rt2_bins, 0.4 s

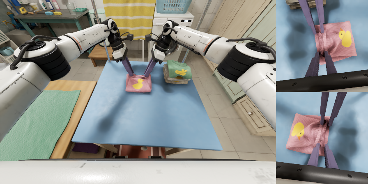R 603 -54 832, -9 36 -93, 99 -2 -11, 18. L 609 44 834, -12 -35 -93, -99 7 10, 19. Base. Head 0 52. Camera 145 0 1228, 61 0 -79, 0 -100 0

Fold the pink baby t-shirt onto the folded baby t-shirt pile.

0 134 128 128 127 111 126 202 134 127 128 127 111 131 202 128 128 128 128 128
